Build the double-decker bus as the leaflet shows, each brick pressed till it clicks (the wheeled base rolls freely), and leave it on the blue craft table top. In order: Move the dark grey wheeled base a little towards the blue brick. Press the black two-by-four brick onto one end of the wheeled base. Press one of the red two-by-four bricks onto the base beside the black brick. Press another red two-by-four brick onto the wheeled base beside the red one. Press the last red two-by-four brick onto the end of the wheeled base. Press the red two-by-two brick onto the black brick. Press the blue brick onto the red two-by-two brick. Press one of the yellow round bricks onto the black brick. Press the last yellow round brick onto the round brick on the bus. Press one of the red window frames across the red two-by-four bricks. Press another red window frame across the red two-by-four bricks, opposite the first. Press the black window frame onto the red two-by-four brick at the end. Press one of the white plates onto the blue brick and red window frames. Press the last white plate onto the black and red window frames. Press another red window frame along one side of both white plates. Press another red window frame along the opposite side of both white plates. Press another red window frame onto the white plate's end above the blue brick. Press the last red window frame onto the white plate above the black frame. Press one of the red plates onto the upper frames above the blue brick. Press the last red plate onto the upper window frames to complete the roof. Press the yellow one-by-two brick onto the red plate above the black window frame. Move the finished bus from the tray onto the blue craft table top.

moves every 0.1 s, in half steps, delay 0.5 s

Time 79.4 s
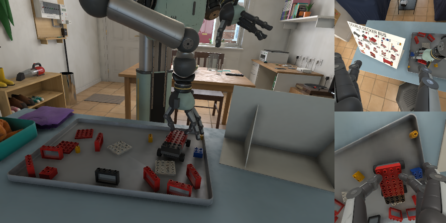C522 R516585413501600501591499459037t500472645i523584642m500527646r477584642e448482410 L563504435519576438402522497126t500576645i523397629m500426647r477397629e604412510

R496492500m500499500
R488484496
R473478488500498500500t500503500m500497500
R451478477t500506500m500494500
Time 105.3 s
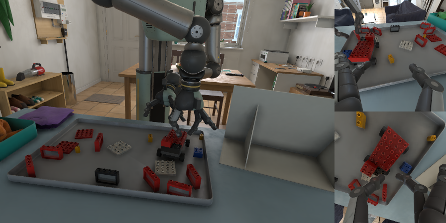C522 R520579395499600500588501548024t500478645i523603629m500520647r477603629e456475408 L495582436475543413406508532088t500554645i523401633m500448647r477398629e571552551

R517502507500466500500
R517504507500466500500
R517504507500466500500
R515504506500466500500
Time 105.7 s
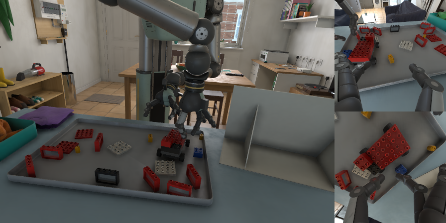C522 R523580396499600499573501569024t500478645i523603629m500520647r477603629e459474408 L495582436475543413406508532088t500554645i523401633m500448647r477398629e571552551

R516504504500468500500
R516506504501466498500e525494500
R515508506501468498500
R512508507500474500500
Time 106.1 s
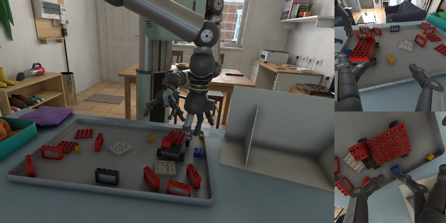C522 R527581397500600500553501585024t500478645i523603629m500520647r477603629e463474408 L495582436475543413406508532088t500554645i523401633m500448647r477398629e571552551

R509506505500482500500
R504504505
R501500503500498500500
R501498503
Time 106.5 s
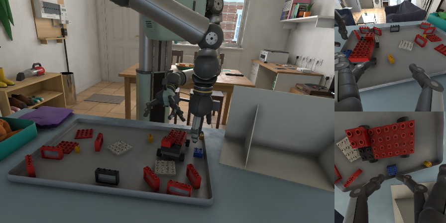C522 R530583398500600500527500596024t500478645i523603629m500520647r477603629e467473408 L495582436475543413406508532088t500554645i523401633m500448647r477398629e571553551

hold
hold
R503508504
R505520503
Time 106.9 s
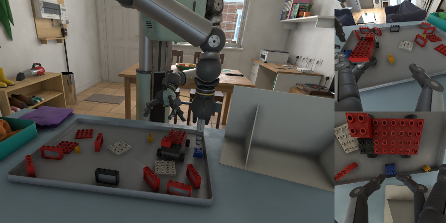C522 R531584398500600500519500598024t500478645i523603629m500520647r477603629e469474409 L495582436475543413406508532088t500554645i523401633m500448647r477398629e571552551

R505528503
R505528503
R503524504
R501518503
R499512502
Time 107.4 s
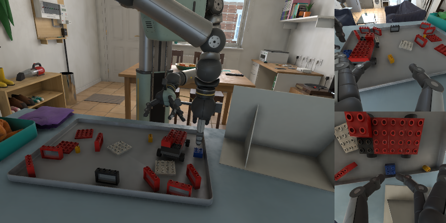C522 R532586398500600500519500598024t500478645i523603629m500520647r477603629e470475409 L495582436475543413406508532088t500554645i523401633m500448647r477398629e571552551

R499504502
R501502503
hold
hold
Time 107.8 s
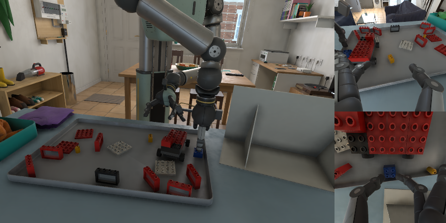C522 R533592398500600501519499598024t500478645i523603629m500520647r477603629e472479410 L495582436475543413406508532088t500554645i523401633m500448647r477398629e571552551

Rt500502500m500498500
Rt500506500m500495500
hold
Rt500505500m500495500
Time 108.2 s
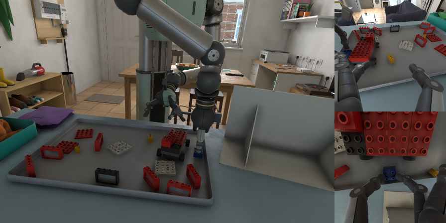C522 R533593398500600500519500598024t500478645i523603629m500520647r477603629e472479410 L495582436475543413406508532088t500554645i523401633m500448647r477398629e571552551

Rt500506500m500495500
Rt500505500m500495500
Rt500505500m500495500
Rt500506500m500494500
R499498502t500506499m500498499
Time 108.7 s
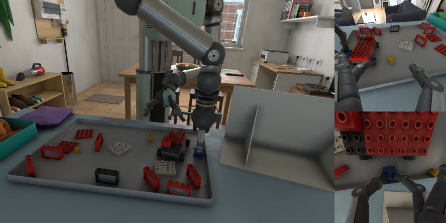C522 R533593398500600500519500598014t500483645i523603629m500515647r477603629e472479410 L495582436475543413406508532088t500554645i523401633m500448647r477398629e571552551

Rt500506499
Rt500504498i500499501m500492497
Rt500507496i500495504m500486494r500497503
Rt500510495i500494505m500480492r500493506
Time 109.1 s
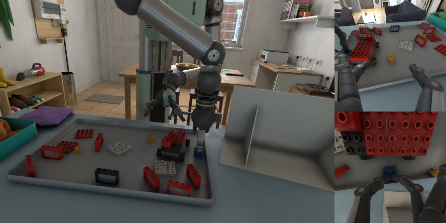C522 R533593398500600500519500598007t500488645i523603629m500512648r477603629e472479410 L495582436475543413406508532088t500554645i523401633m500448647r477398629e571552551

R496490503t500509496i500494505m500482493r500492506
R491478500t500506497i500494505m500488495r500493506
R483462498500502500500i500494505r500494505
R477448497500504500500i500493505m500488495r500493504
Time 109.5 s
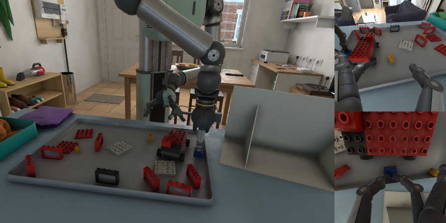C522 R533593398500600500519500598005t500490645i523601630m500513647r477602630e472479410 L495582436475543413406508532088t500554645i523401633m500448647r477398629e571552551

R468432497500504500500i500493504r500496503
R460416495500504500500
R454410494500504500500i500495503e443444497
R448414491499506502500t500508497i500493504m500486494
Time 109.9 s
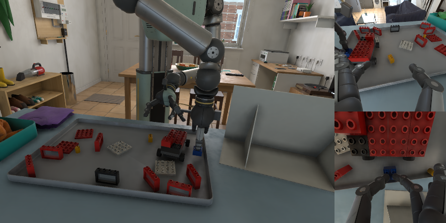C522 R531589398500600500520500598005t500489645i523594636m500512648r477594636e469477409 L495582436475543413406508532088t500554645i523401633m500448647r477398629e571552551

R436438489499506502500t500509496i500493504m500484493
R426464486500504500500t500510495m500482492r500499500
R435504491500504500500t500509496i500496502m500484493
R455532492500506500500t500507497m500488495
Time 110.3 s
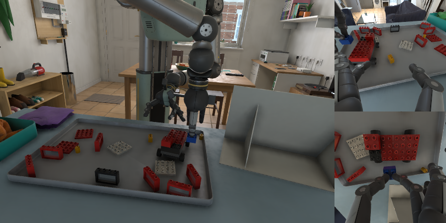C522 R522573396501600500523500597005t500489645i523587640m500512647r477589640e457467408 L495582436474543413406508532088t500554645i523401633m500448647r477398629e571552551

R472536497r500496502
R487524500i500500499r500495503
R495512502r500495503
R496504503
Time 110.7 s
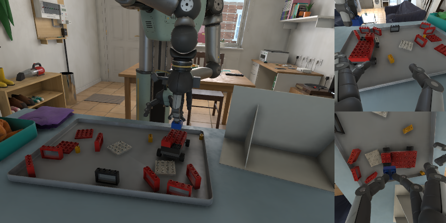C522 R508565393501600500527500596005t500489645i523580644m500512647r477588640e443463409 L495582436475543413406508532088t500554645i523401633m500448647r477398629e571552551

R499500502
hold
hold
R501498503500502500500
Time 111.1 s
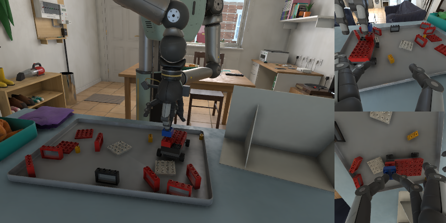C522 R504571392501600500528500596005t500489645i523579644m500512647r477584642e440466410 L495582436475543413406508532088t500554645i523401633m500448647r477398629e571552551

hold
hold
L515500497
L534504491500498500500
L556508484
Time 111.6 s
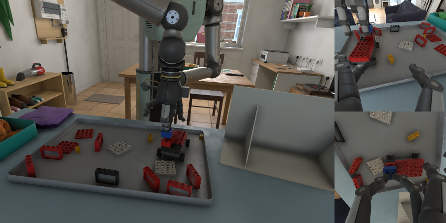C522 R504571392501600500528500596005t500489645i523579644m500512647r477583643e440466410 L495582436475543413406508532088t500554645i523401633m500448647r477398629e571552551

L568512475
L571518456500498500500e543488478
L564522443m500502500
L545522445t500496500m500505500
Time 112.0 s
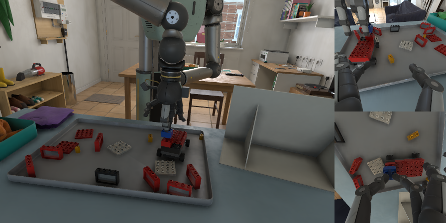C522 R504571392501600500529500596005t500489645i523579644m500512647r477583643e440466410 L497582435475543413405508532088t500554645i523401633m500448647r477398629e573552551

L523520451
L510514464t500496500m500504500
L503506477t500497500
L500502491t500497500
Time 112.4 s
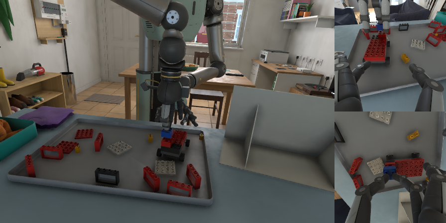C522 R504572392501600500529500596005t500489645i523579644m500512647r477583643e440466410 L513586426476543413405508530088t500554645i523401633m500448647r477398629e581550547

Lt500501500m500502500
Lt500496500i500497498m500510500r500502502
Lt500499500i500496496m500501500r500499500
Lt500496500m500503500
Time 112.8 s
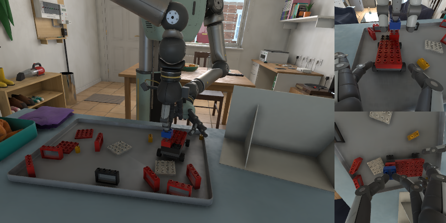C522 R504572392501600500529500596005t500489645i523579644m500512647r477583643e440466410 L516590418476543413405508530080t500551645i523401633m500453647r477398629e579549542

Lt500494500m500503500
Lt500491500m500505500
Lt500490500m500505500
Lt500494500m500505500r500499499
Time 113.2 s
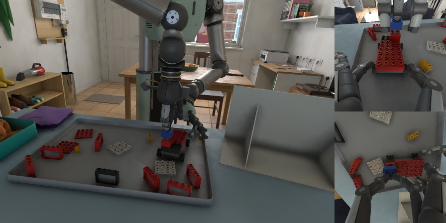C522 R504571392501600500529500596005t500489645i523579644m500512647r477583643e440466410 L516590417476543413405508530073t500549645i523400632m500458647r477398630e579549541

Lt500496500m500499500
Li500501501m500507499
Lt500490498i500503503m500518497r500501501
Lt500483497i500506505m500528494r500505504
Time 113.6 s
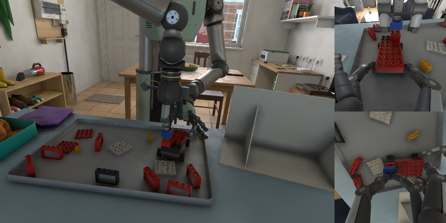C522 R504572392501600500529500596005t500489645i523579644m500512647r477583643e440466410 L516590417476543413405508530065t500543645i523398629m500460647r477399630e579549541

Lt500482497i500506505m500527494r500507506
Lt500481496i500506505m500528493r500507506
Li500506505r500506505
Li500507505r500505504
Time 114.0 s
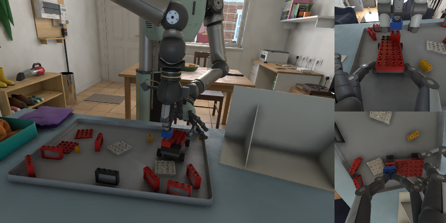C522 R504572392501600500529500596005t500489645i523579644m500512647r477583643e440466410 L516590417476543413405508530061t500540645i523398629m500461647r477399631e579549541

Li500507504r500504503
L501500503i500507504
L501502503i500507504
Li500507504
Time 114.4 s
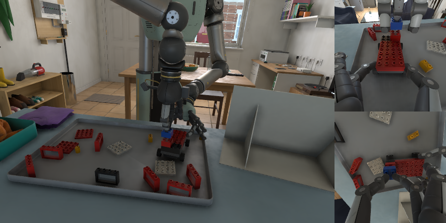C522 R504572392501600500529500596005t500489645i523579644m500512647r477583643e440466410 L516590417476543413405508530058t500539645i523404635m500463646r477406636e579549541

Li500507504
Li500506503
hold
hold
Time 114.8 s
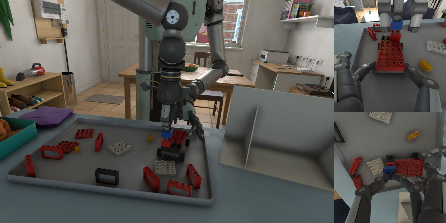C522 R504571392501600500529500596005t500489645i523579644m500512647r477583643e440466410 L516590417476543413405508530058t500539645i523412640m500463646r477411640e579549541

R502504505500498500500
R503508506500496500500
R502510505
R501508503
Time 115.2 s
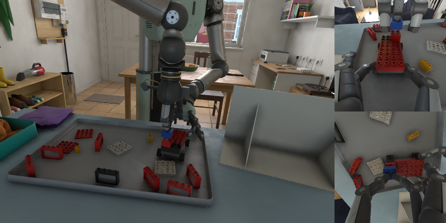C522 R504571392501600500529500596005t500489645i523579644m500512647r477583643e440466410 L516590417476543413405508530058t500539645i523420644m500463646r477411640e579549541

R501506503
R501502503
R498500504
R496500503
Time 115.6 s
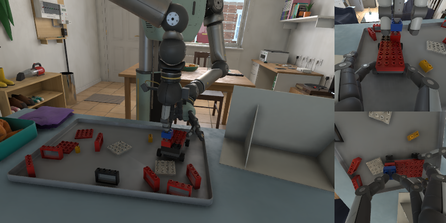C522 R504573393501600500527500596005t500489645i523579644m500512647r477583643e441467410 L516590417476543413405508530058t500538645i523421645m500463646r477411640e579549541

R498500499
R501500498
R504500500m500487495r500499500
R505500503t500509497i500500501m500485494
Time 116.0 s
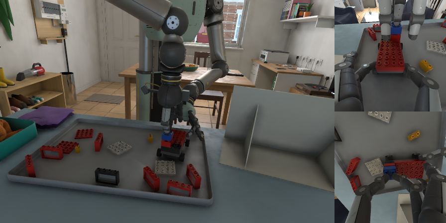C522 R504574393501600500527500596005t500489645i523579644m500512647r477583643e441468410 L516590417476543413405508530058t500538645i523421645m500463646r477411640e579549541

R503498506500500500500t500510496i500499501m500483493r500498501
R501500507t500511495m500482491r500497501
Rt500512495i500498501m500481491r500496502
R498500504t500513494m500480490r500497501
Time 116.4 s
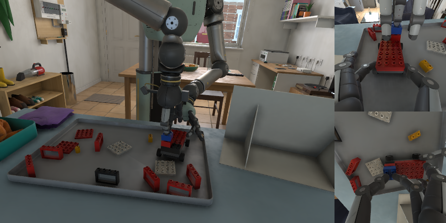C522 R504575392501600500527500596005t500489645i523579644m500512647r477583643e441468410 L516590417476543413405508530058t500538645i523421645m500463646r477411640e579549541

R499502502t500514493m500478489
R499506502
R501512503t500514494
R501516503
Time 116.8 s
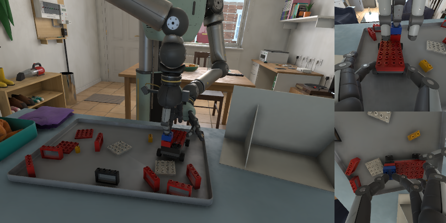C522 R504575393500600500527500596005t500488645i523579644m500511648r477580644e441468410 L516590417476543413405508530058t500538645i523421645m500463646r477411640e579549541

R499518502
R500522500e514506496
R500524500
R500526500
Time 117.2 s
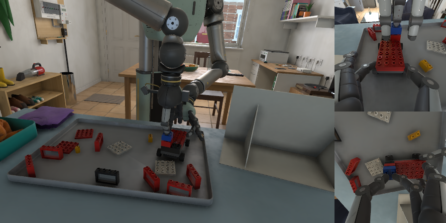C522 R504575393501600500527500596005t500489645i523578645m500511647r477578645e441468409 L516590417476543413405508530058t500538645i523421645m500463646r477411640e579549541

R500528500
R499526502
R499518502
R499510502
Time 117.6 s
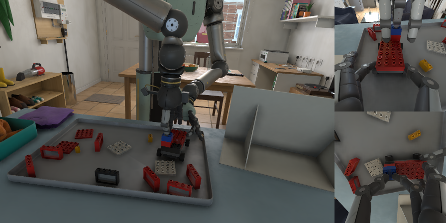C522 R504576393501600500527500596005t500489645i523578645m500512647r477578645e442468409 L516590417476543413405508530058t500538645i523421645m500463646r477411640e579549541

R499504502
R501500503
hold
hold
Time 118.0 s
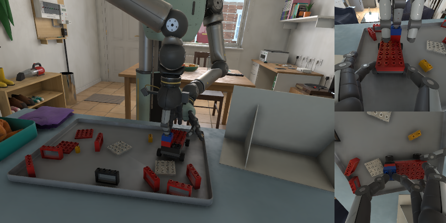C522 R504576393501600500527500596006t500489645i523578645m500512647r477578645e442468409 L516590417476543413405508530058t500538645i523421645m500463646r477411640e579549541

hold
R501500503 L501502503
hold
hold
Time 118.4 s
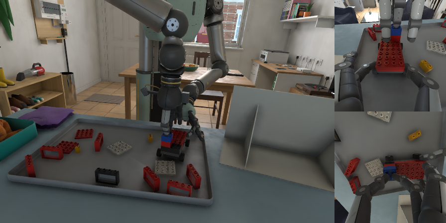C522 R504576392500600500527499596005t500489645i523578645m500512647r477578645e442468409 L516590417476543413405508530058t500538645i523421645m500463646r477411640e579550541

hold
Lt500487498i500501500m500520496
Lt500496500m500506500
Lt500501500i500499500m500499500
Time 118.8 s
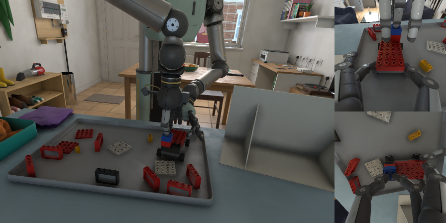C522 R504576393501600500527500596005t500489645i523578645m500512647r477578645e442468409 L516590417476543413405508530058t500538645i523421645m500463646r477411640e579549541

Li500499500
Lt500501500
Lt500501500m500500499
Lt500503500m500497500
Lt500508500i500491495m500493500r500495496
Lt500513500i500486492m500490501r500494496
